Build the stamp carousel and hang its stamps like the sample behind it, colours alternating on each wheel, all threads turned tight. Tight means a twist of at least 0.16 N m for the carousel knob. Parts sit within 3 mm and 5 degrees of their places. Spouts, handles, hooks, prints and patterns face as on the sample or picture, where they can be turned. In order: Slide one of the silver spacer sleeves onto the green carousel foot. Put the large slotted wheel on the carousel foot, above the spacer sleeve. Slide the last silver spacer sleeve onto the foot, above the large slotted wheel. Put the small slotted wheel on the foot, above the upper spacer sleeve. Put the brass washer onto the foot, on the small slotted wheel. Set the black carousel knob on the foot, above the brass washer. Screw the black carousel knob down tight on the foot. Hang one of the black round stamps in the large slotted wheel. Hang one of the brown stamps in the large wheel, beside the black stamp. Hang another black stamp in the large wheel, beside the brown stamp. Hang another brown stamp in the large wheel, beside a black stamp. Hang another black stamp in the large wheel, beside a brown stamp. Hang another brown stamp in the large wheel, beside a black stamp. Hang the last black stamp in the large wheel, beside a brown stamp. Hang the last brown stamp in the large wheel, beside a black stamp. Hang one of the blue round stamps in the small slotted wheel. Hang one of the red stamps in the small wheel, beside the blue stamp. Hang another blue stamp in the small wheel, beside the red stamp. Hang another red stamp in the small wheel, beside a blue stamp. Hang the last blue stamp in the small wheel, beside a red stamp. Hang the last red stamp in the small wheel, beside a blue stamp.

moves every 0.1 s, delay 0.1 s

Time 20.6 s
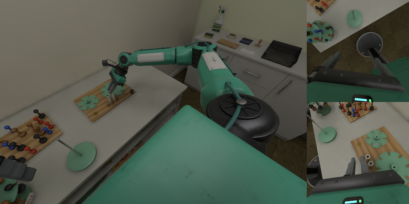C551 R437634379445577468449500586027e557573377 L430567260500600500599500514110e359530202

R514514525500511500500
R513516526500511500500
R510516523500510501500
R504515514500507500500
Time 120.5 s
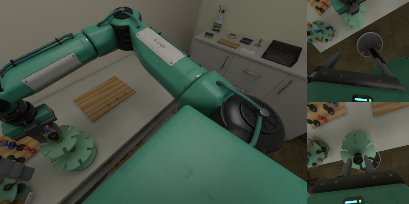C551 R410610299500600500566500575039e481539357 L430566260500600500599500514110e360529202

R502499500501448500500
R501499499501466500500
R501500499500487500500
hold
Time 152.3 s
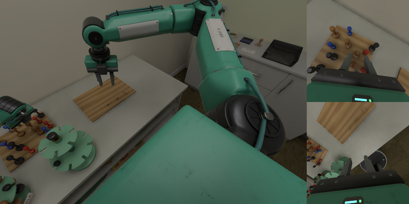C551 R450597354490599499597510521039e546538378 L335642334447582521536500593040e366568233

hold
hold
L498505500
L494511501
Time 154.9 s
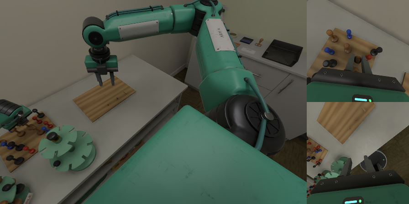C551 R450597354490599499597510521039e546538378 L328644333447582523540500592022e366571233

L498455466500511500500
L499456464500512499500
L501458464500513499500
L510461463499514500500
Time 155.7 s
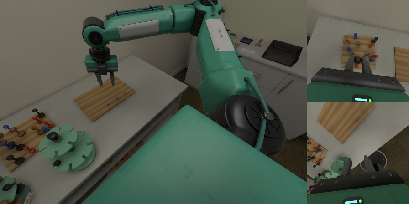C551 R450597354490599499597510521039e546538379 L337614306459582541571500571022e355553193

L554504481500514499500
L555509482500513499500
L555510481499512500500e501503489
L553513478499512500500e501503488
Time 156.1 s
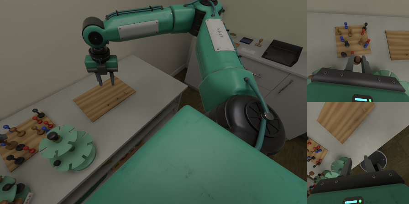C551 R450597355490599499597510521039e546538378 L359615298468582548583500556022e356553182

L550516476500513500500e501507486
L545521472500513499500e502510479
L540526468500513499500
R501500499 L535529466500513500500
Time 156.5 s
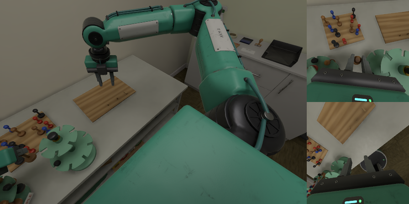C551 R450597355490599499597510521039e546538379 L378623287477582553592500540022e356556175

L534529466500513500500
L540526470500513500500
L546522475500513500500
L550516483499513500500e500512506
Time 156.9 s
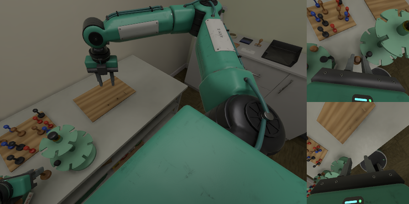C551 R450597355490599499597510521039e546538379 L394635274487582556598500522022e359563165

L551511489499512500500e497511515
L546507494500510500500e497511521
L538506497500508500500
L525504503500506500500
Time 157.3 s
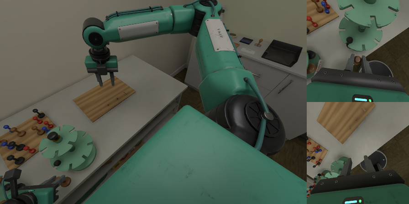C551 R450597355490599499597510521039e545538379 L414639270496582557600500506022e358568169

L514503508500504499500
L505503510
L500502510
L499501506
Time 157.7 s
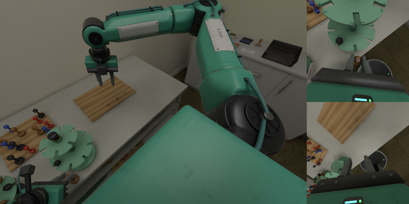C551 R450597355490599499597510521039e545538379 L419641273500582557600499501022e357571176

L500499502
hold
hold
hold
L498500505
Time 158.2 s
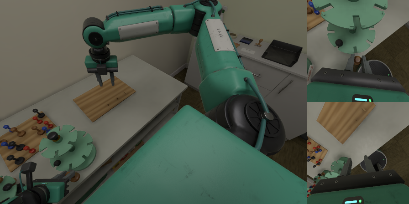C551 R450597355490599499597510521039e546538379 L419641275500582557600499501022e357571178

L495500512
L495500516
L496499516
L495499515
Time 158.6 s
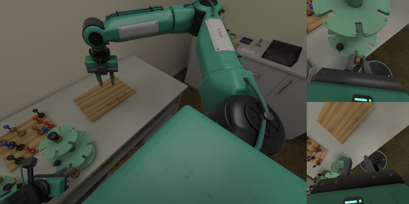C551 R450597355490599499597510521039e546538379 L417641279500582557600499501022e357571181

L494499513
L491499506501503501500
L487499500501506501500
L482499498500507500500
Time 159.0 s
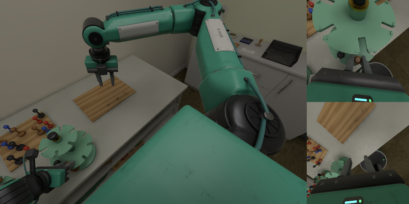C551 R450597355490599499597510521039e546538378 L414641284500582558600500500022e356570184

L480499499500508500500
L480500502500508500500
L482501504500508500500
L487501504500506501500
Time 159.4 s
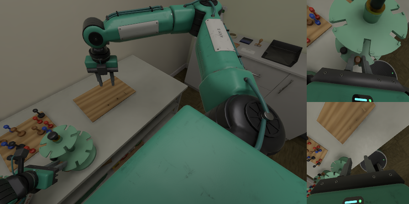C551 R450597355490599499597510521039e546538379 L406642284507582557599500488022e356564179

L492501503500504501500
L497500501e499493505
L499499500500500500515e499496502
L500499499500500500500e500499502
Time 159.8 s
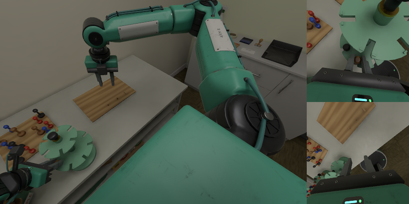C551 R450597355490599499597510521039e546538379 L402642286510582557598500482022e356560179

Le500499502
L501499499
hold
hold
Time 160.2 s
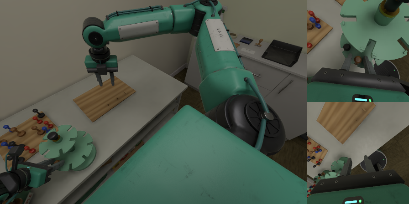C551 R450597355490599499597510521039e546538379 L402642286510582557598500482037e356560179

hold
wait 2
L500492494
L498485489500499500503
L493481489500497500500
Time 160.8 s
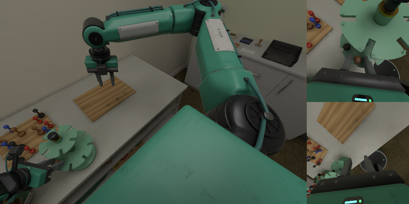C551 R450597355490599499597510521039e546538378 L402641285511582556598500482037e356559178

L488481494500493500500
L481485503500488500500
L474490510500483500500
L471494513500481500500
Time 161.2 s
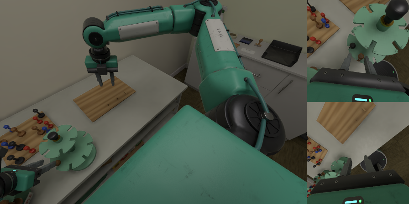C551 R450597355490599499597510521039e546538379 L396634283505582557600500492040e357556173

L471493513500481500500
L472493513500481500500
L472494512500481500500
L471496512500481501500e498501516
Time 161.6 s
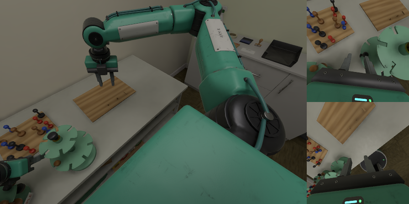C551 R450597355490599499597510521039e546538379 L384632289490582556598499519040e356557175

L471497512500481501500e498501517
L472498511500481500500e498500517
L471500510500481500500
L471501510500481501500
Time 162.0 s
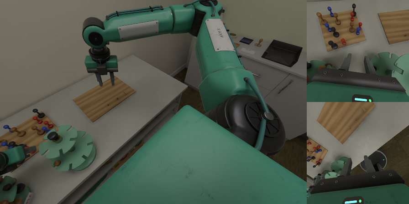C551 R450597355490599499597510521039e546538379 L373631293476582552591500542040e356558182

L471502510500481501500
L472504510500481500500
L472505510501481500500
L472505509500481501500
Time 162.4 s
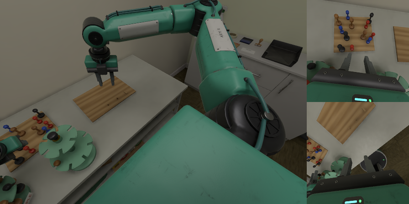C551 R450597355490599499597510521039e546538378 L359632298461582542573500568040e355559189

L471505508500481501500
L472505509500481500500
L472506508500481500500
L472507508500481500500
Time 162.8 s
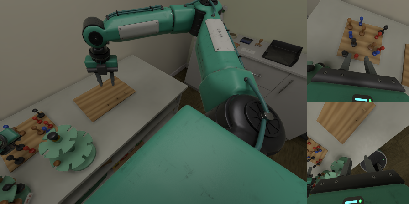C551 R450597355490599499597510521039e546538378 L347635302451582530552500586040e356562198

L473508508500482501500
L476510507500486501500
L480512506501491500500
L486511503501495500500
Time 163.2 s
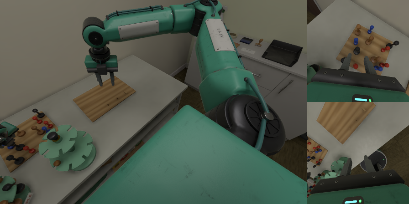C551 R450597354490599499597510521039e546538378 L336639306445582516529500596040e357565208

L492508501
L497504500
hold
L501499499
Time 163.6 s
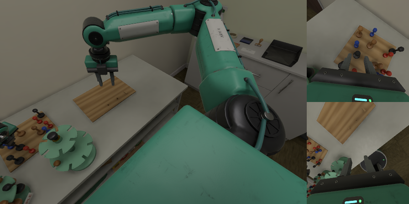C551 R450597354490599499597510521039e546538378 L331643307445582514525500597040e358567210

hold
hold
hold
L496507500
L492515501
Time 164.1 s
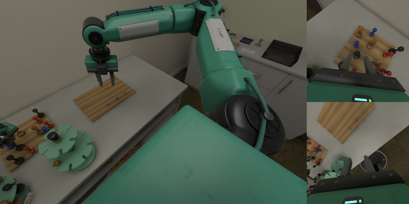C551 R450597354490599499597510521039e546538378 L331643307445582515525500597040e358567210

L490520502
L489518503
L491515502
L493510501
